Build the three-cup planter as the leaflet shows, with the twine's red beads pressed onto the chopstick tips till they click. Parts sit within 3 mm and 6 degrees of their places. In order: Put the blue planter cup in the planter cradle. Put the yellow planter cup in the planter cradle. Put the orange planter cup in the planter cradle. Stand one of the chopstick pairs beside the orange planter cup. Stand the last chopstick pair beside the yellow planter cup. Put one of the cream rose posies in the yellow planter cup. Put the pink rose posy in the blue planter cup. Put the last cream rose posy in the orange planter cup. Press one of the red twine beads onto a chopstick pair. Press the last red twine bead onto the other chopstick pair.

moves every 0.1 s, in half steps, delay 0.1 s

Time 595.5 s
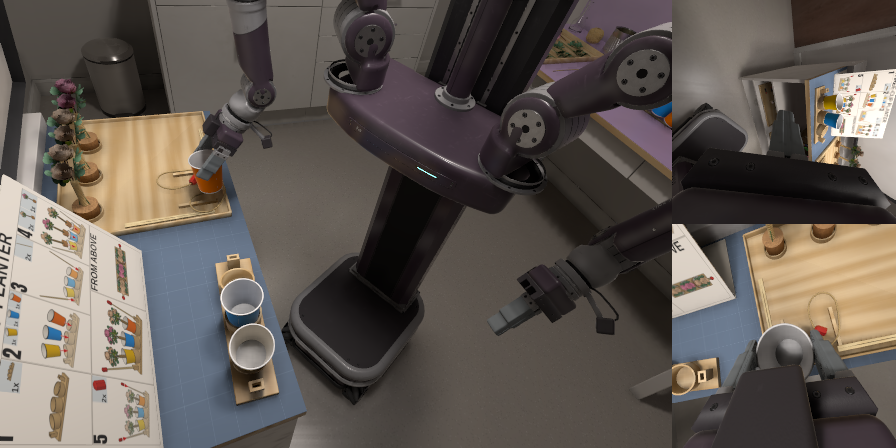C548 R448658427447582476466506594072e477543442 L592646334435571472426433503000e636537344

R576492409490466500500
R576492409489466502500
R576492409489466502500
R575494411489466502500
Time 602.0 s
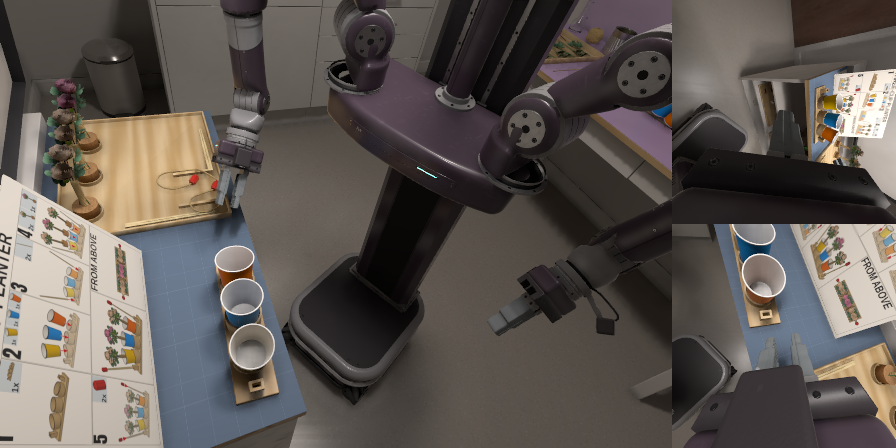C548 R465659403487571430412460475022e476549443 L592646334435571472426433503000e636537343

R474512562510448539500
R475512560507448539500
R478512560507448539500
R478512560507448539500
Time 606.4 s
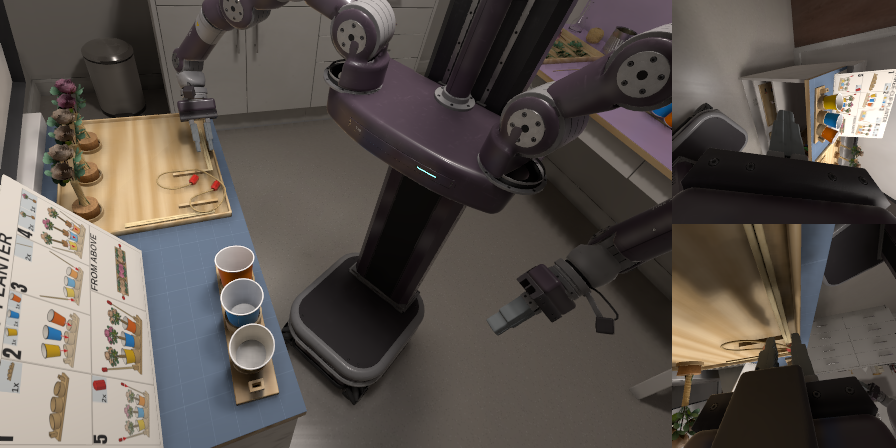C548 R437680468525575439593499537022e465586484 L592646334435571472426433503000e636537343

R500510500
R500510500
R501508498
hold
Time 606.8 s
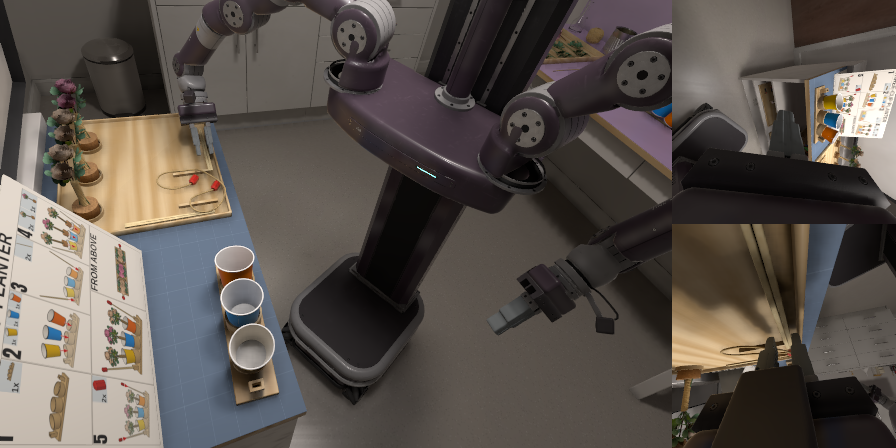C548 R437683468525575439593499537022e464589484 L592646334435571472426433503000e636537343

R502500501
R502500501500500500478
hold
hold
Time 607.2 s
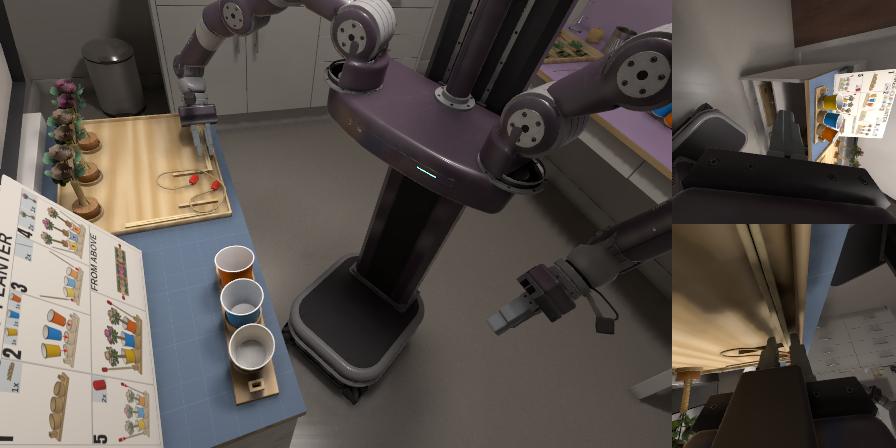C548 R437684468525575439593499537012e464589484 L592646334435571472426433503000e636537343

hold
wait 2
R500492500
R500484500
R502474497500502497500
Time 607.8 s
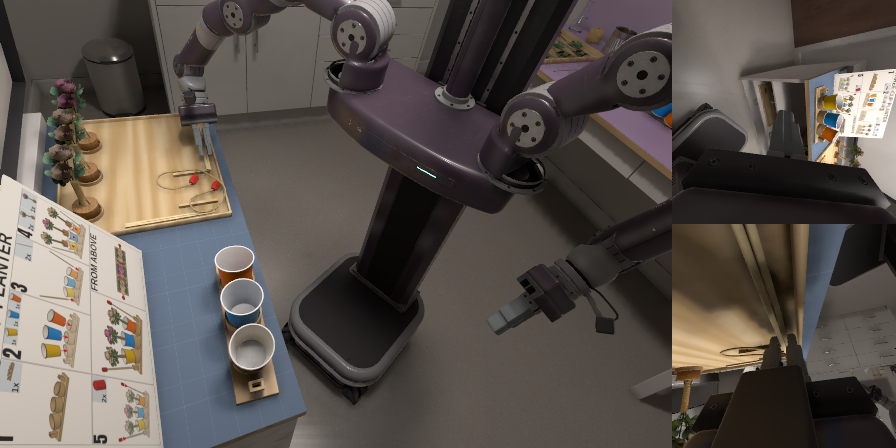C548 R437683468524576439593499537012e464589484 L592646334435571472426433503000e636537343

R506466492500508493500
R509466480503518485500
R515470469504528473500
R519476459505538465500
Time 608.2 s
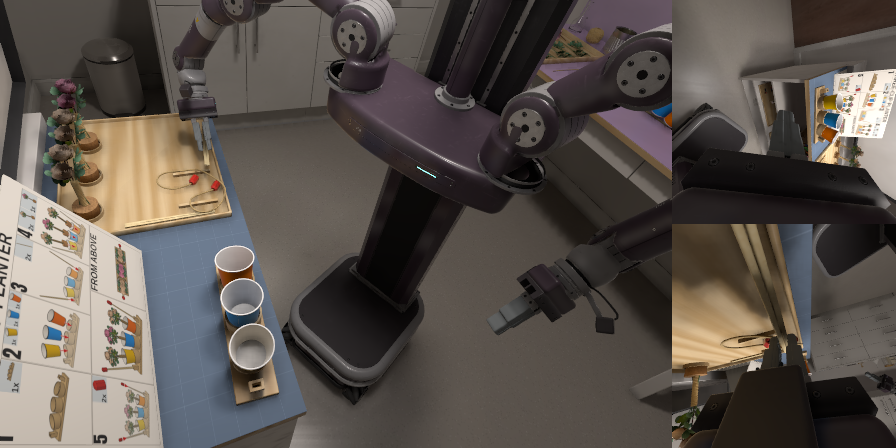C548 R438676465524575438596491527012e465582483 L592646334435571472426433503000e636537343

R523480453507546459500
R524482451507548456500
R524484451508546454500
R524484451508546454500
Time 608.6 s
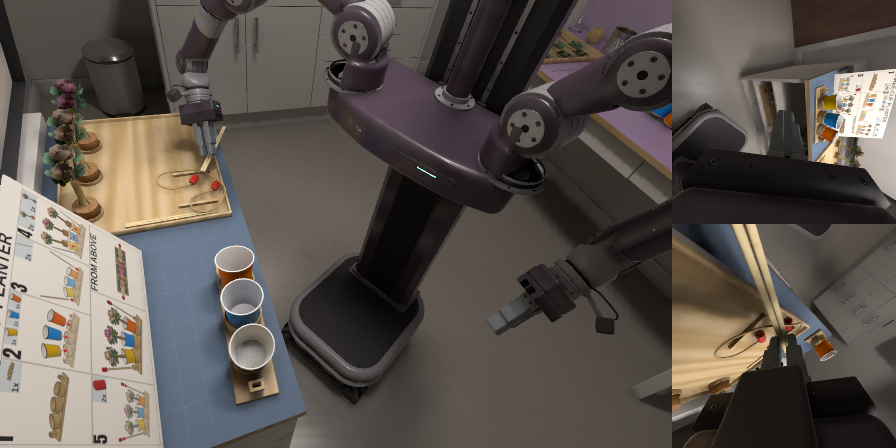C548 R443672455526570433591459492012e465576480 L592646334435571472426433503000e636537343

R523482450508546454500
R526482450509544452500
R524484451509542452500
R524484451507542451500
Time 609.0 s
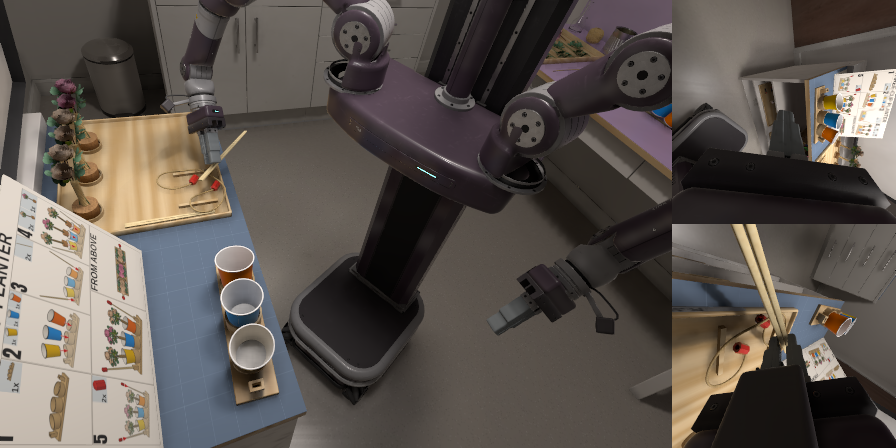C548 R449669443526566430563433461012e464571475 L592646334435571472426433503000e636537343

R523482453507542451500
R523482453508542450500
R523482453508540450500
R523482453508538450500
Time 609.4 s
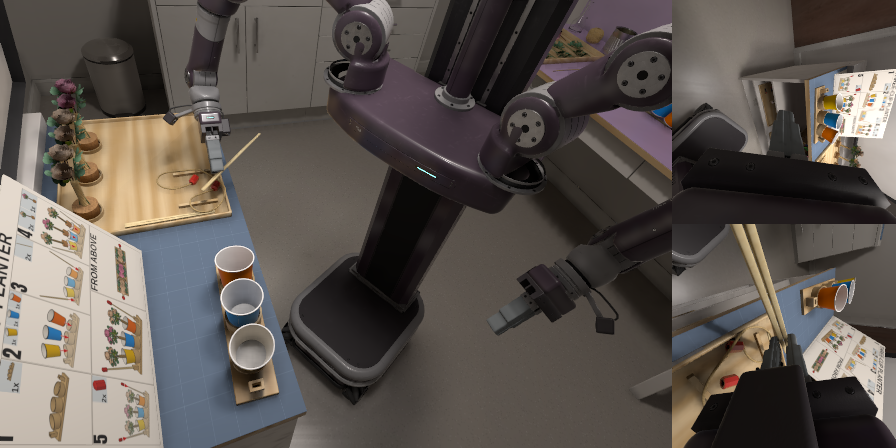C548 R454665433527561425517420442012e464567471 L592646334435571472426433503000e636537343

R524482451508538450500
R526482452509538448500
R525482454508536447500
R522484454508534447500
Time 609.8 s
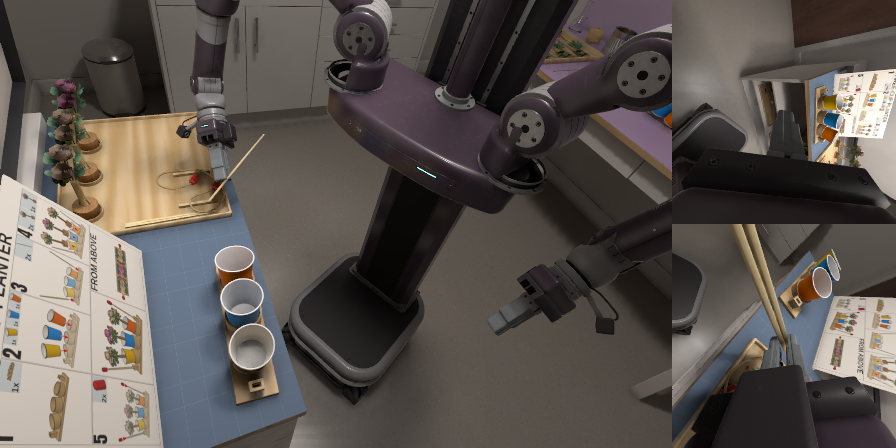C548 R459661422527556421468428438012e463564466 L592646334435571472426433503000e636537343

R523484453508534447500
R523484453508534447500
R523484453509534445500
R525486454509532445500
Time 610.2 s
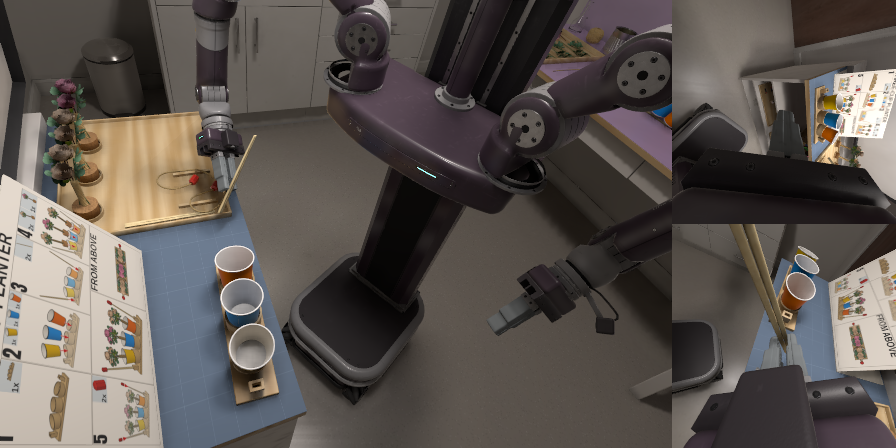C548 R465658411528550418428454448012e462563460 L592646334435571472426433503000e636537343

R523486453509530445500
R520490453507526451500
R516496453506522460500
R509506452504514473500
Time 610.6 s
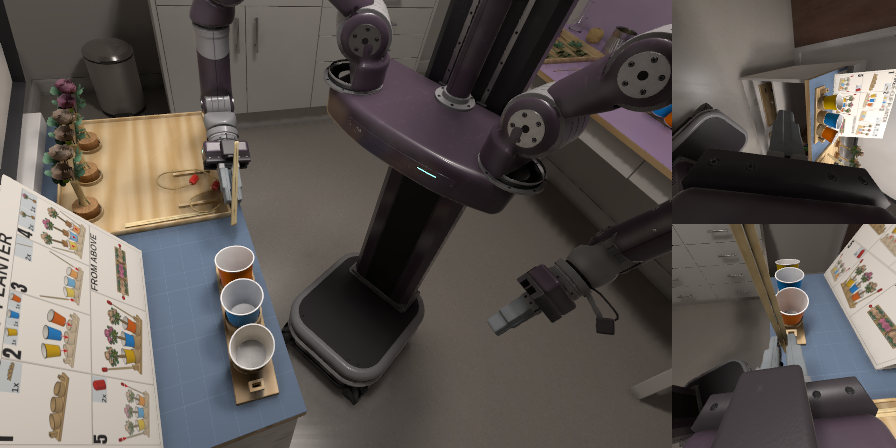C548 R469656400528545415407490464012e461562452 L592646334435571472426433503000e636537343

R503514453500508486500
R499518456
R496518461
R496512471
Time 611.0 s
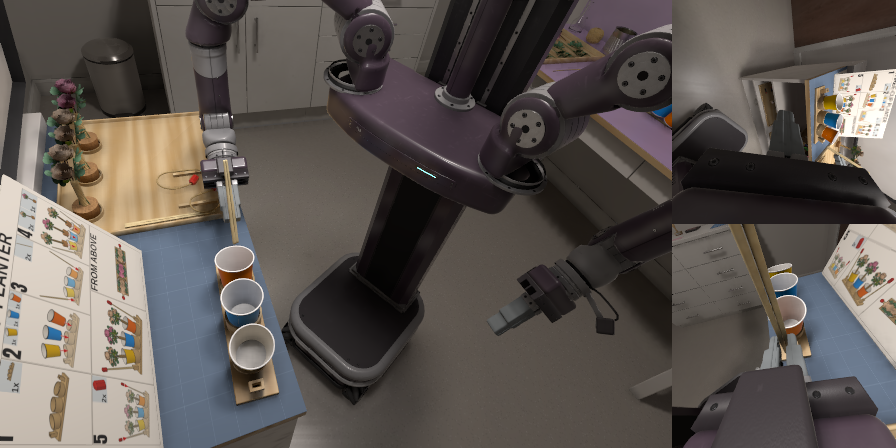C548 R470659390528543414405501469012e461566443 L592646334435571472426433503000e636537343

R497508483
R499504494
R500500500500500500500
hold
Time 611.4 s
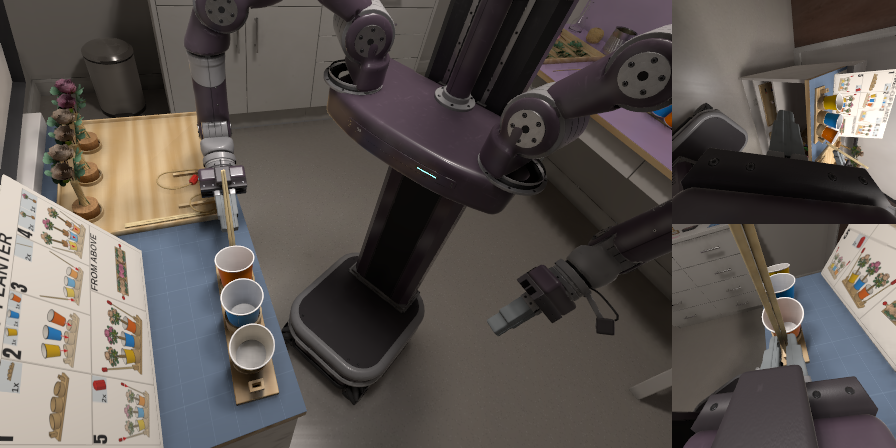C548 R470661387528543414405501469012e461569439 L592646334435571472426433503000e636537343

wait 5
R500498503
hold
hold
hold
R499500502499500502500
R500504500
R500506500499502502500
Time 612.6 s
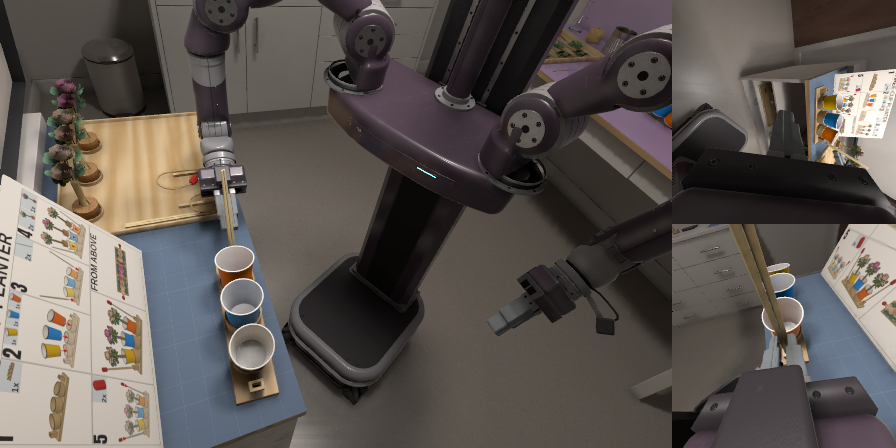C548 R469661387528543414405500469012e461569440 L592646334435571472426433503000e636537343

R500508500
R501508498
R501510498
R501510498
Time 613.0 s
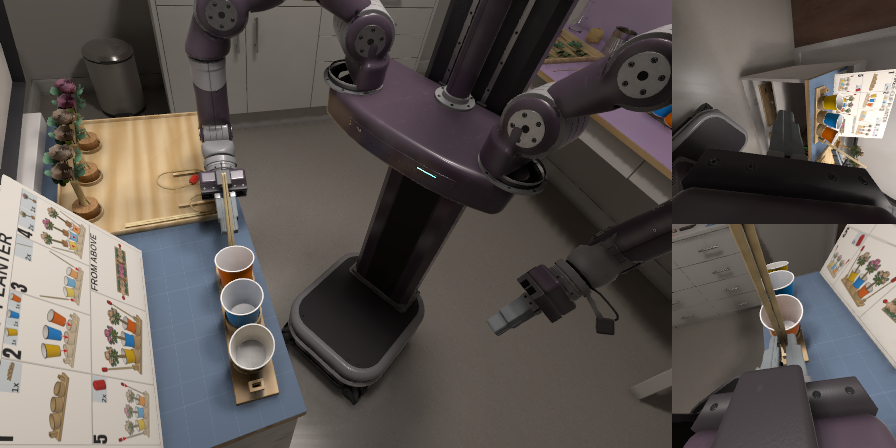C548 R470663386527542413405499470012e461571439 L592646334435571472426433503000e636537343

R501510498
R500508500
R500510500
R501510498
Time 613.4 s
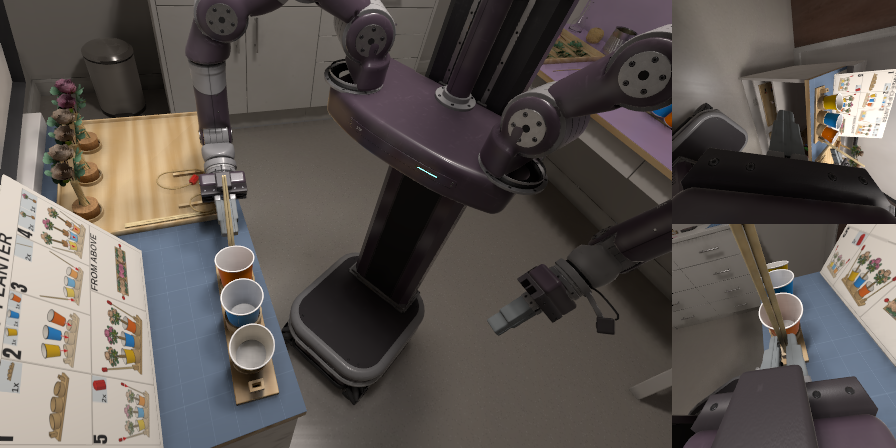C548 R469664386527541413405499470012e461573439 L592646334435570472426433503000e636537343

hold
hold
R501504498
R502498501
R499494502
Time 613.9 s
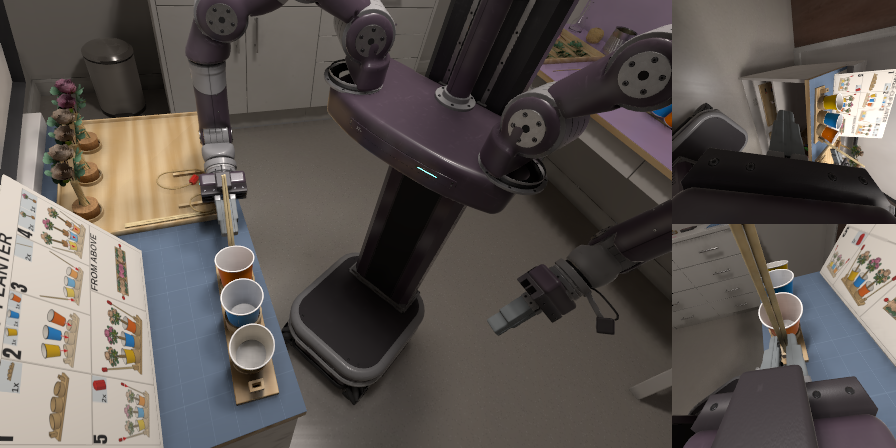C548 R469664386527542413405499470012e461573439 L592646334435571472426433503000e636537343

R498490503
R497492505499500502500
R495496504
R496502502497498500500
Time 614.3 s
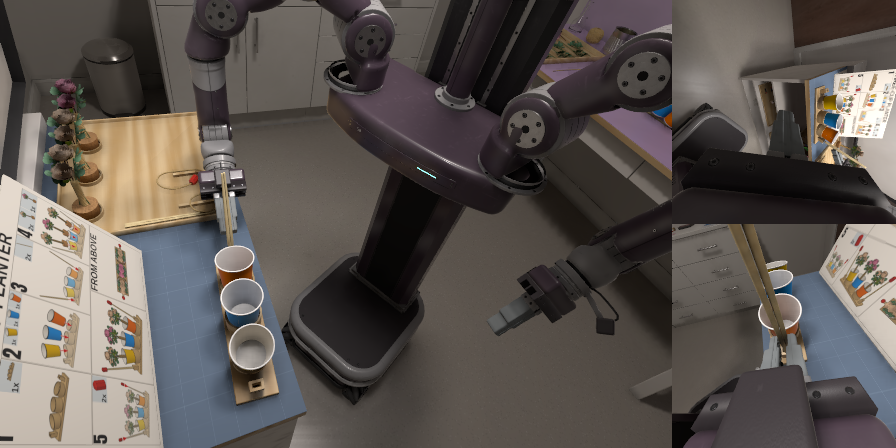C548 R469663387526542413405498470012e461571440 L592646334435571472426433503000e636537343

R497506500
R500510500500500500500
R501510498
R501508498
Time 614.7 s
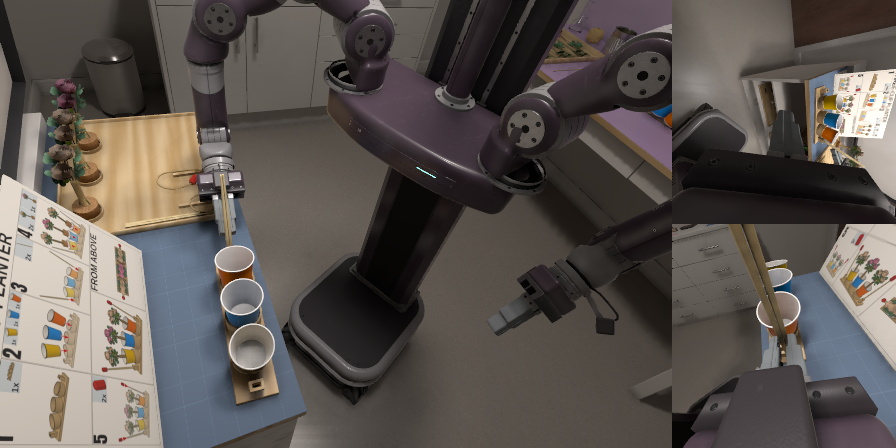C548 R468665386527541413405498469012e460573440 L592646334435571472426433503000e636537343

R501510498
hold
hold
R501506498
R501500498
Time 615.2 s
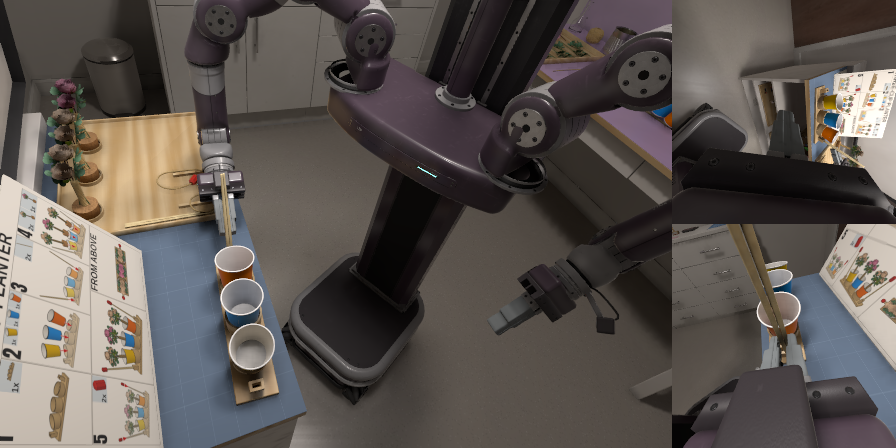C548 R468665387527540413405498469012e460574440 L592646334435570472426433504000e636537343

R503494500
R504490501
R506490502
R510494500500498500500
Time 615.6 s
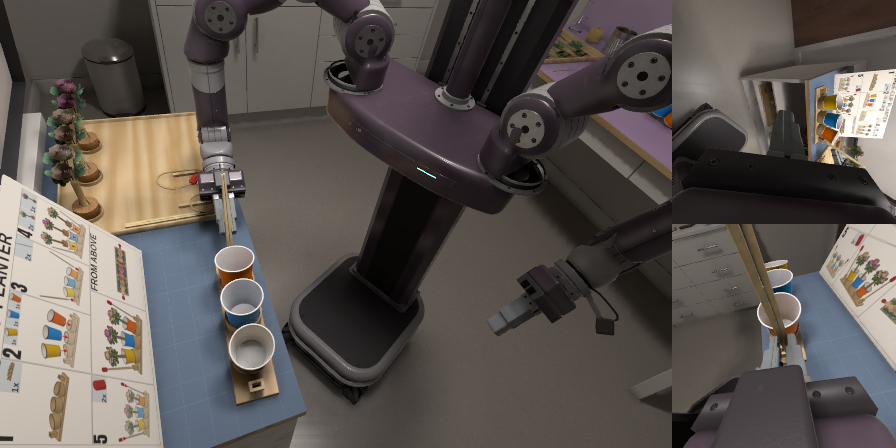C548 R469664386527542413405498470012e461572440 L592646334435571472426433503000e636537343

R510500500
R506504499
R501508498
R501510498
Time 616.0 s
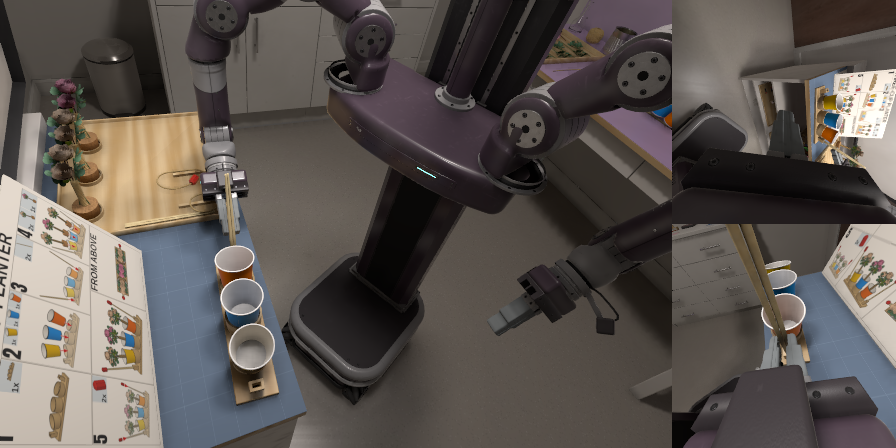C548 R470664386528542414405498469012e461572439 L592646334435571472426433503000e636537343

R502508501
R503510500
R501510498
hold
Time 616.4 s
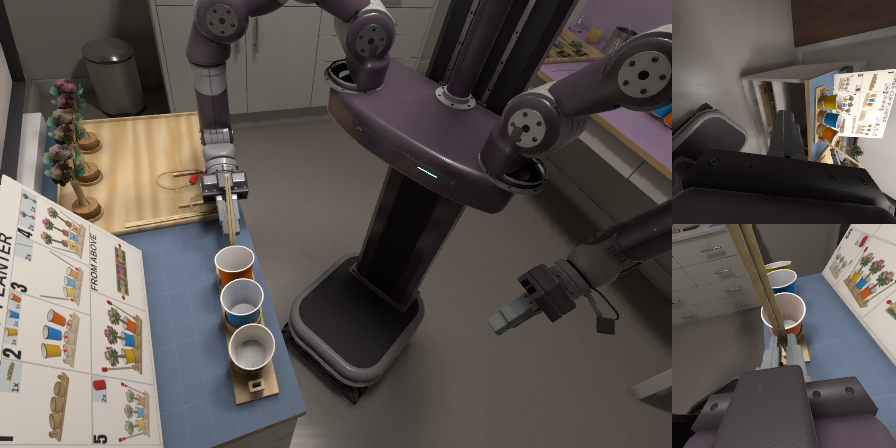C548 R470665386528541413405498469012e461573439 L592646334435571472426433504000e636537343

R502510497
hold
hold
R501504498
R503498500
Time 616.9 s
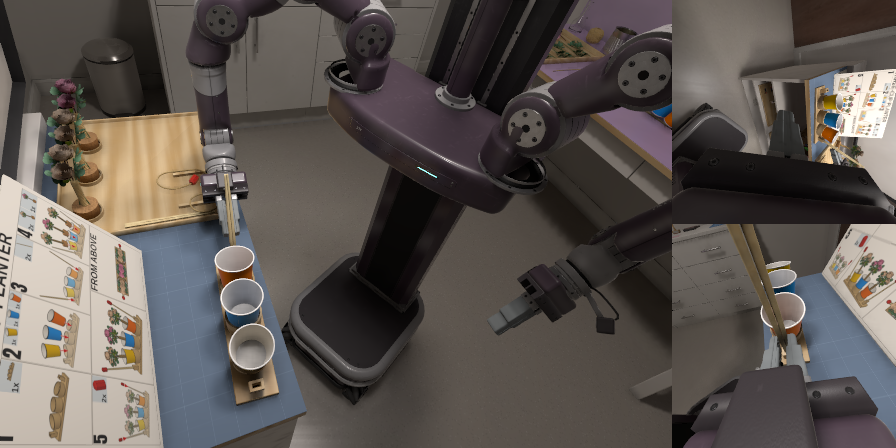C548 R470665386528540413405498469012e461574439 L592646334435571472426433504000e636537343

R500494500
R499490502
R495490504500498500500
R493496503503498500500
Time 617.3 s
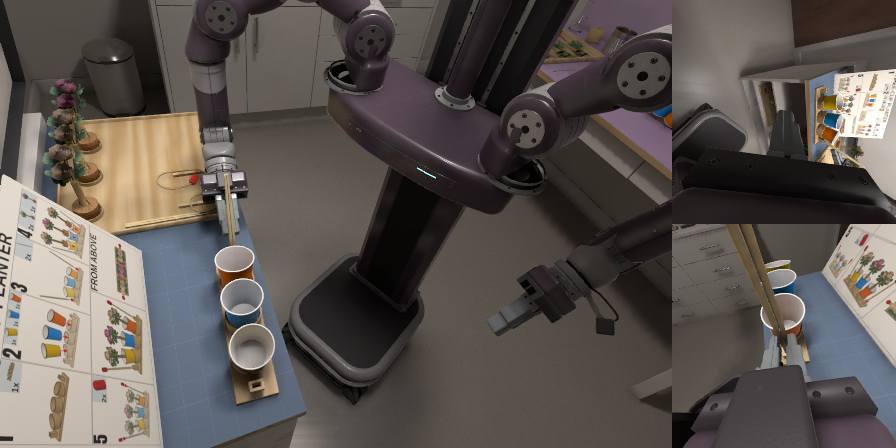C548 R470664386528542414405498469012e461571439 L592646334435571472426433503000e636537343

R494502501
R498506499
R500508497
R501508498
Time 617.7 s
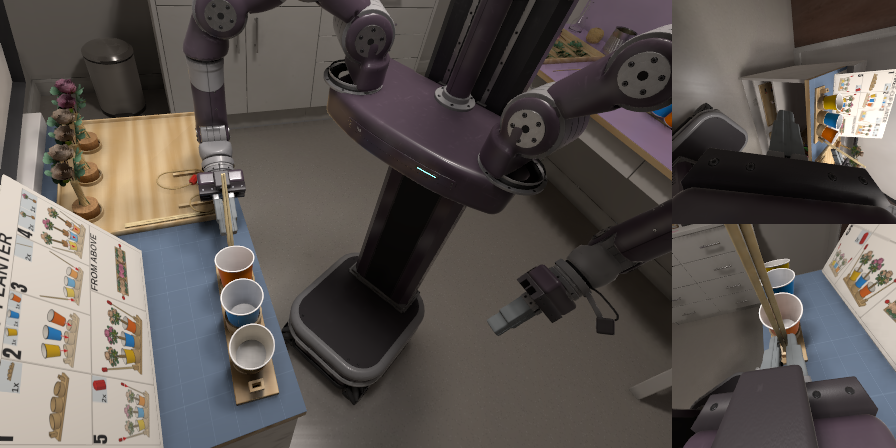C548 R469664386528543414405499468012e460571439 L592646334435571472426433503000e636537343

R502508501
R500510500
R501510498
R501510498
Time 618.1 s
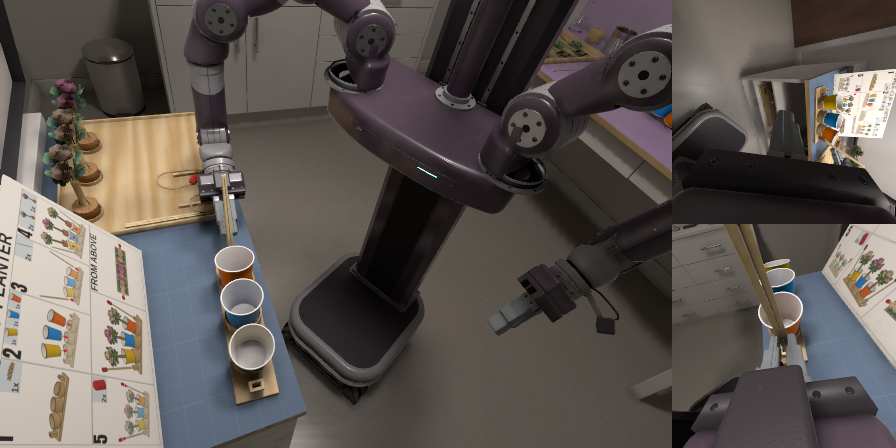C548 R469665386529542414405498468012e460573439 L592646334435570472426433503000e636537343

hold
hold
R501506498
R501500498
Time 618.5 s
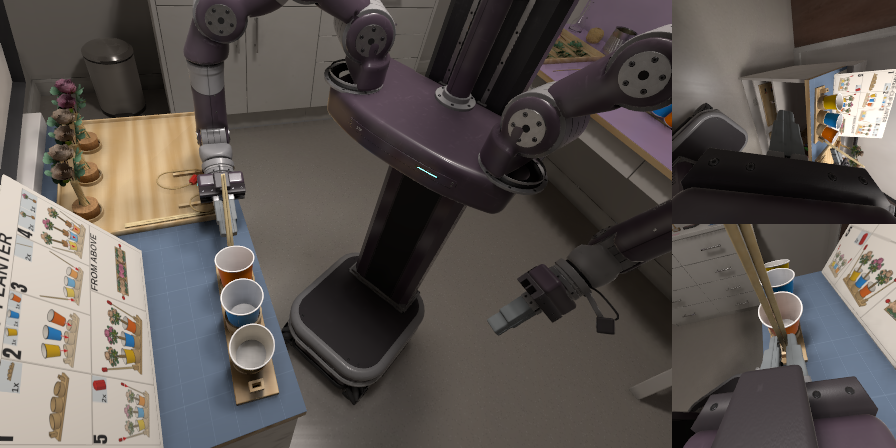C548 R469665386528542414405498468012e460573439 L592646334435571472426433503000e636537343

R500494500
R500488503502502501500
R502488504501510498500
R503492502502518497500
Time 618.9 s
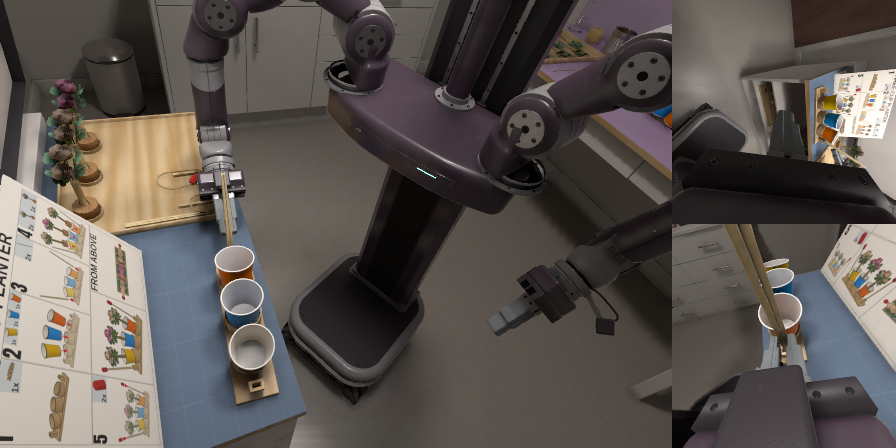C548 R469663386527544414405499470012e461571439 L592646334435571472426433503000e636537343

R502496501502522494500
R502498501502524494500
R502498501501524496500
R504498501501524496500e517498497
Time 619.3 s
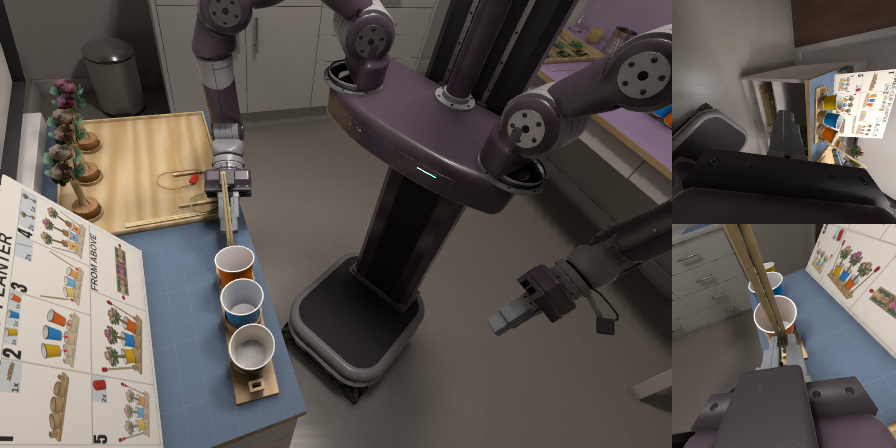C548 R469663386514545411401503486012e462569439 L592646334435571472426433503000e636537343

R504498501501520496500
R503498502501516496500
hold
hold
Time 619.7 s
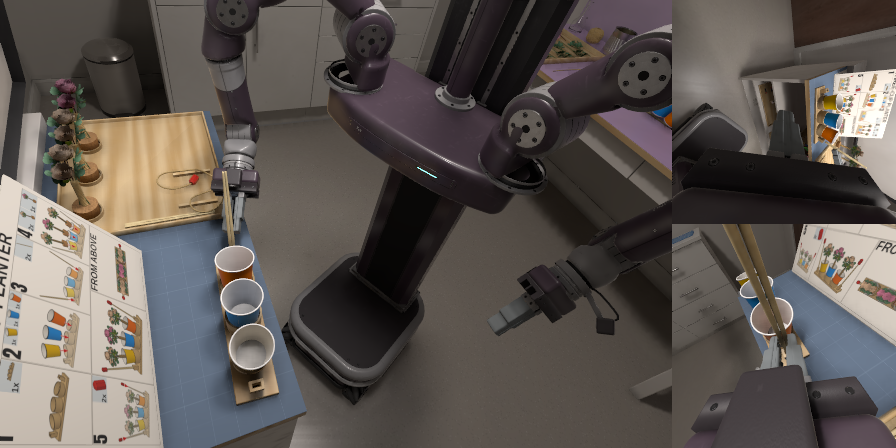C548 R470663386503545411400507500012e465569439 L592646334435571472426433503000e636537343

hold
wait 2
R500502500500502500500
R500504500
R500506500500502500500
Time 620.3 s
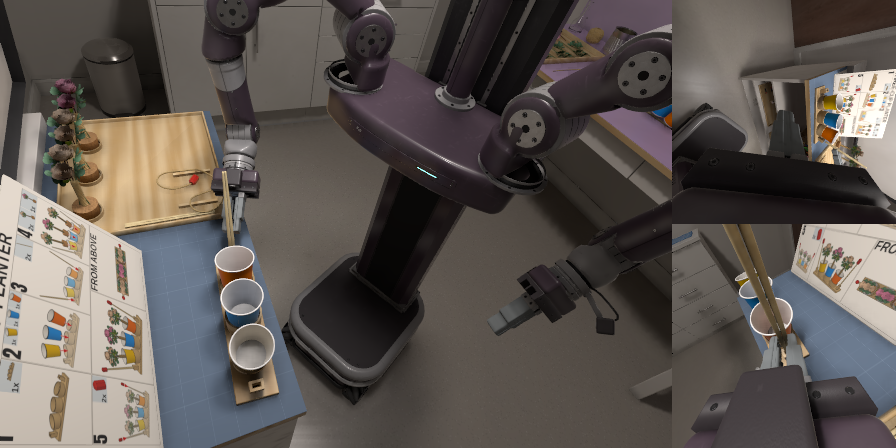C548 R470663386502545411400507501012e465569438 L592646334435571472426433503000e636537343

R500508500501502498500
R501510498
R501510498
R500508500
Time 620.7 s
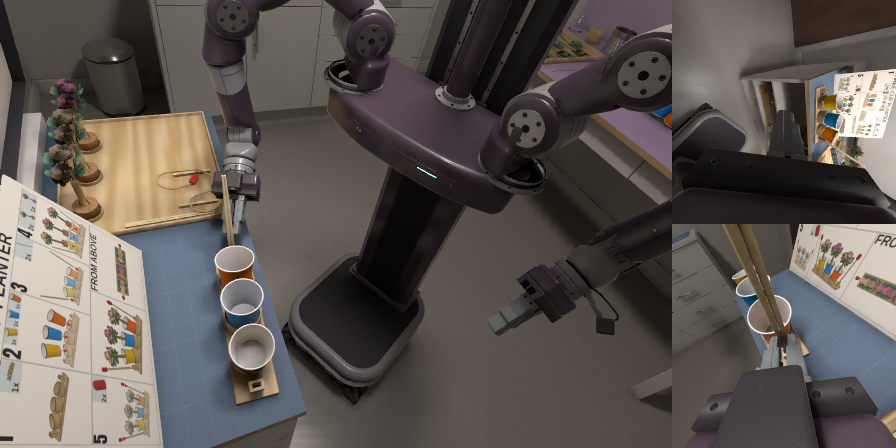C548 R470665386501545411400507502012e465571438 L592646334435571472426433503000e636537343

R500506500
hold
hold
hold
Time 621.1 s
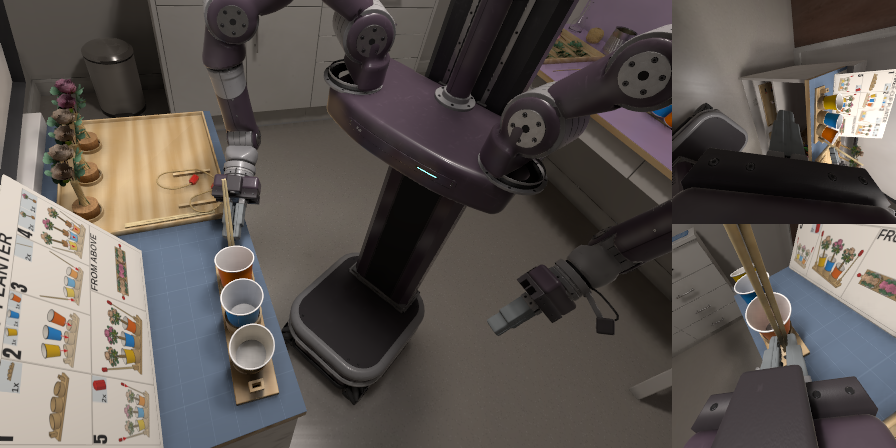C548 R470666385501545411400507502012e465572437 L592646334435571472426433503000e636537343

R502504501
R501510498
R501516498
R502518497
R502516497
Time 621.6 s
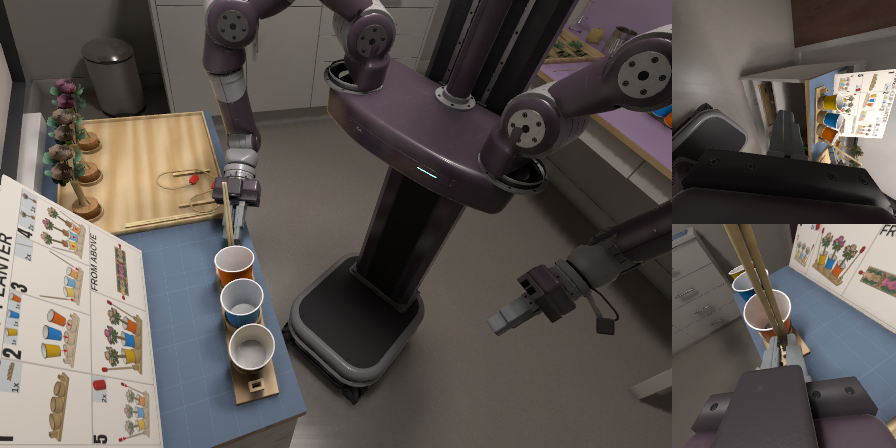C548 R470669385501545411400507502012e465574437 L592646334435571472426433503000e636537343

R501512498
R500508500
R502504501
hold
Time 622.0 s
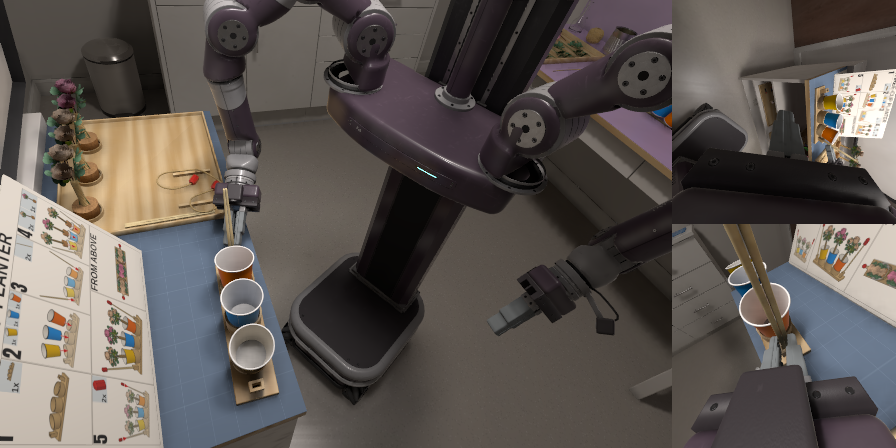C548 R470671384501545411400507502012e465577436 L592646334435571472426433503000e636537343

hold
R500502500500500500514
hold
hold
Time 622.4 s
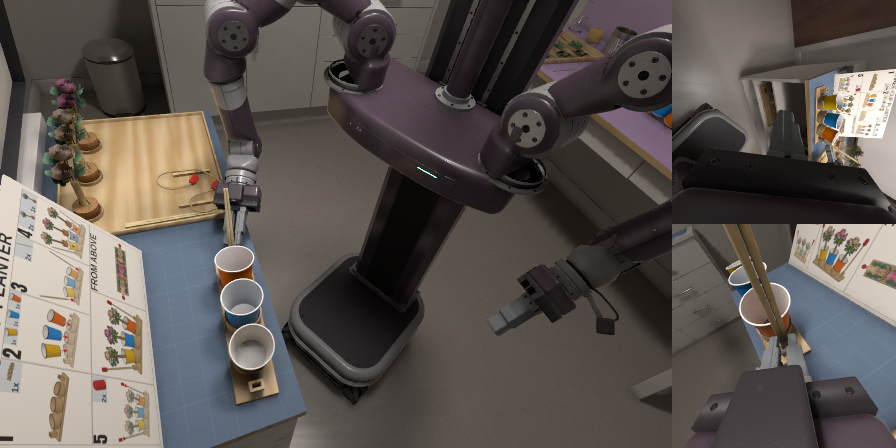C548 R471672384501544410400507502025e465578436 L592646334435571472426433503000e636537343

hold
R500498503
R500496510
R500492517
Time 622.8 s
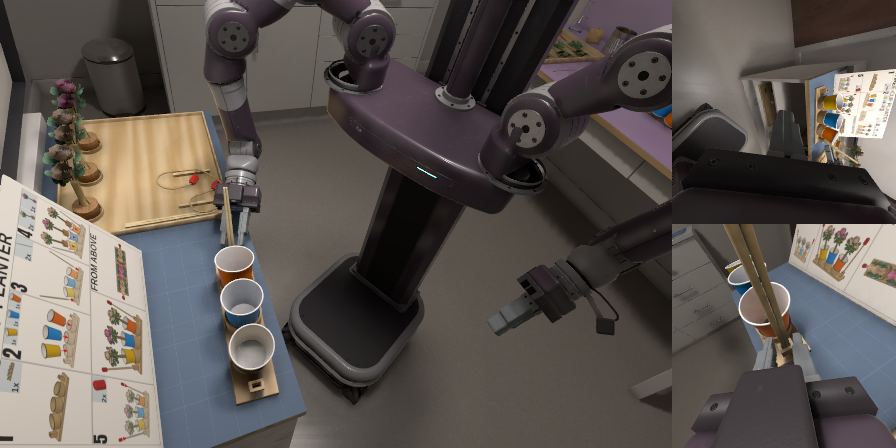C548 R470672384501545411400507502026e465578436 L592646334435571472426433503000e636537343

R495486528503504500500
R486484537507508497491
R468488539512520494500
R448498537519534491483
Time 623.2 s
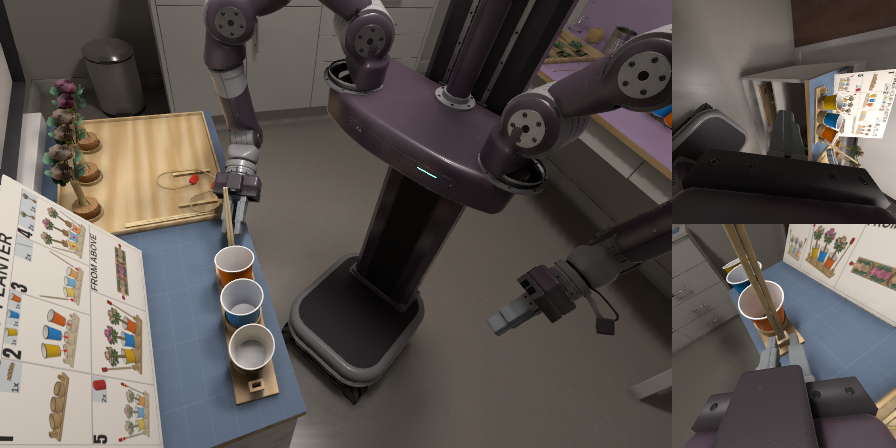C548 R468669391497548412401508508017e464574441 L592646334435571472426433503000e636537343

R431508532524544487500
R421514530526554487500
R415516531527558490500
R415516531525560493500
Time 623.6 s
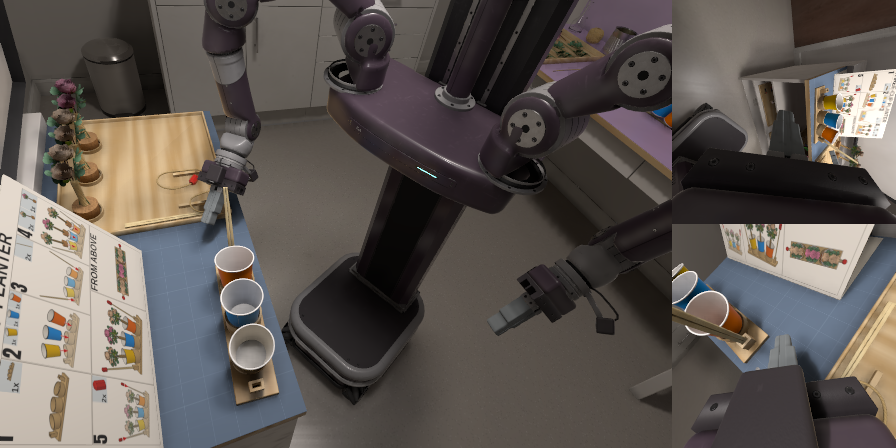C548 R453671398473564428411512543000e465567441 L592646334435571472426433503000e636537343

R414514532521562495500
R415512534519562497500
R420508534517558500500
R427502532513554502500
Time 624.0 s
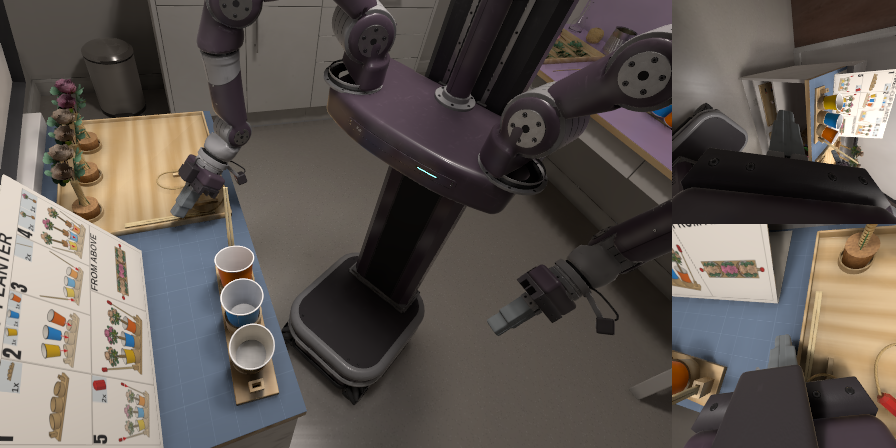C548 R434675405450574456439506579000e467563434 L592646334435571472426433503000e636537343

R447500524510542502500
R470498515506526502500
R484498509503514502500
R495498504
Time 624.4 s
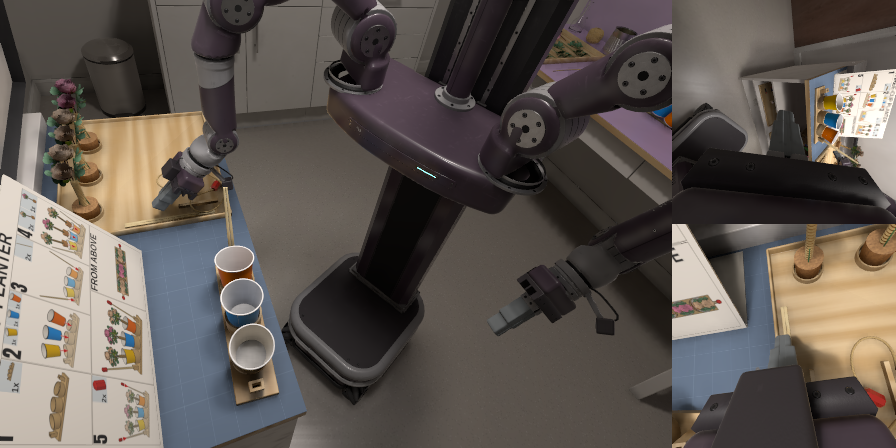C548 R424675410440575474462501592000e468563429 L592646334435571472426433503000e636537343

hold
hold
hold
R496510499
R490520498
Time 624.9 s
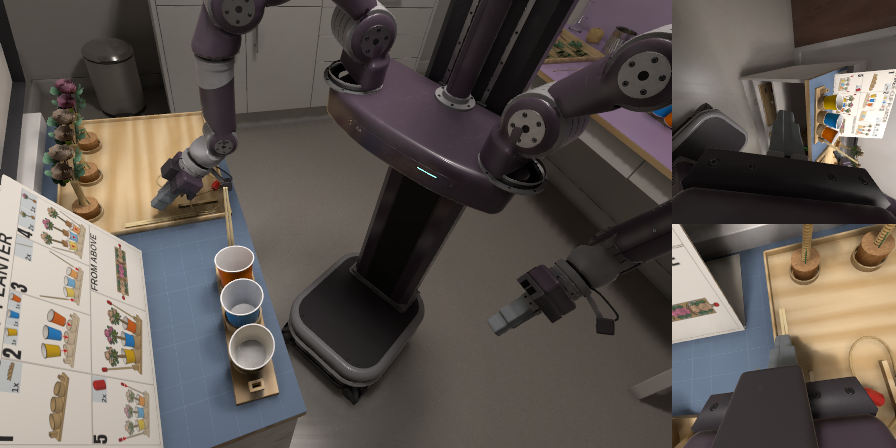C548 R424675410439575476463500593000e468563428 L592646334435571472426433503000e636537343

R483526496501502498500
R483530496
R490526498
R494518501
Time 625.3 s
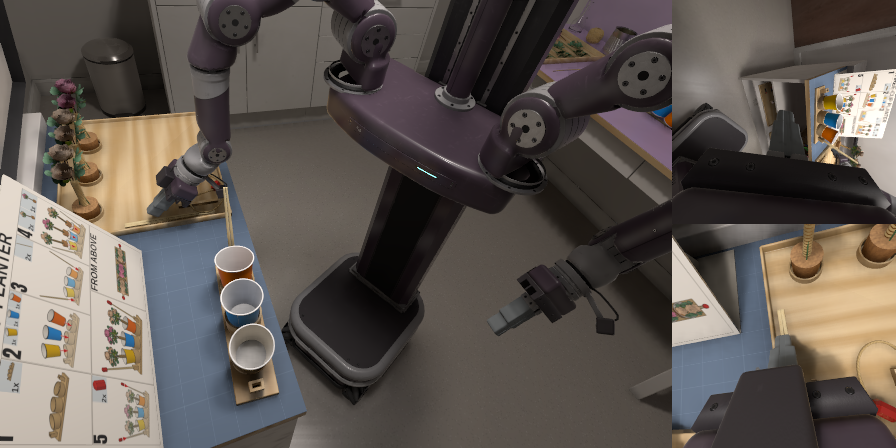C548 R420681408439576477464500593000e466569427 L592646334435571472426433503000e636537343

R499512502
R500508503
R499504504
R497504508
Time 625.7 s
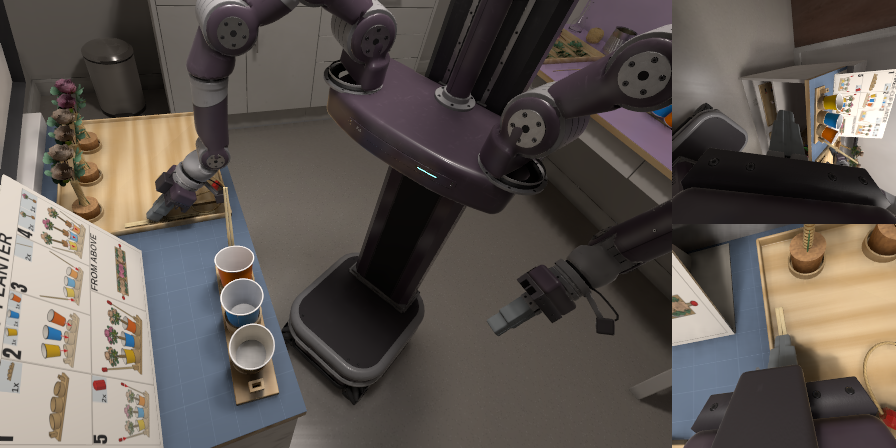C548 R420684408439576477464500593000e465573427 L592646334435571472426433503000e636537343

R495504514
R495504518
R495504518
R496502517
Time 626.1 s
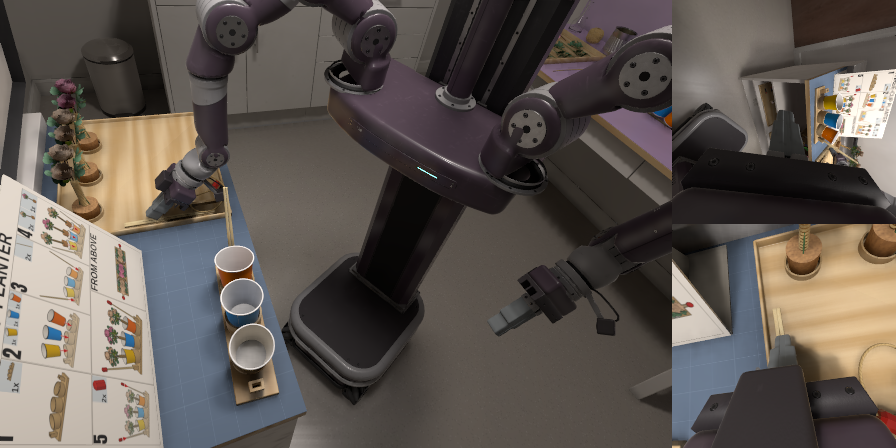C548 R419684410439576476464500593000e465573429 L592646334435571472426433503000e636537343

R496494512
R500484507500500500515
R507470505
R515462506500500500525
